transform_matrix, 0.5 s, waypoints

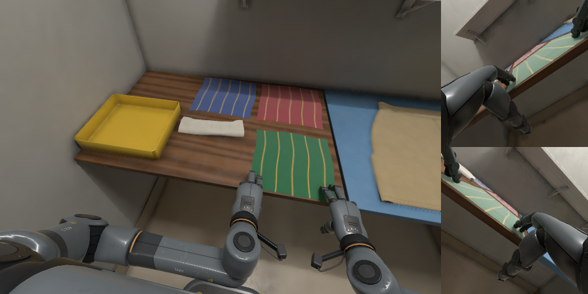R 410 -241 -16, 51 0 -86, 86 1 51, 96, tips 17 -13 122, 29 105 123, 6 107 125, -13 40 67. L 412 -27 -16, 51 -2 -86, -86 -2 -51, 96, tips 17 13 122, 29 -104 124, 6 -107 125, -13 -40 67. Base. Head 11 50. Camera 124 15 547, 62 13 -77, 20 -98 0
right matrix: -0.006 0.860 0.511 0.410 1.000 0.008 -0.002 -0.241 -0.006 0.511 -0.860 -0.016; gripper: 0.096; thumb: 0.017 -0.013 0.122; index: 0.029 0.105 0.123; middle: 0.006 0.107 0.125; ring: -0.013 0.040 0.067
left matrix: 0.002 -0.860 0.509 0.412 -1.000 -0.017 -0.024 -0.027 0.029 -0.509 -0.860 -0.016; gripper: 0.096; thumb: 0.017 0.013 0.122; index: 0.029 -0.104 0.124; middle: 0.006 -0.107 0.125; ring: -0.013 -0.040 0.067
base: 0.000 0.000 0.000
head: 0.199 0.881

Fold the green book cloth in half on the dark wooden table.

right matrix: -0.006 0.866 0.500 0.383 1.000 0.008 -0.003 -0.242 -0.007 0.500 -0.866 -0.019; gripper: 0.085; index: 0.028 0.092 0.127; middle: 0.006 0.103 0.125
left matrix: 0.011 -0.869 0.495 0.384 -1.000 -0.022 -0.016 -0.027 0.025 -0.494 -0.869 -0.019; gripper: 0.085; index: 0.028 -0.092 0.126; middle: 0.006 -0.100 0.126
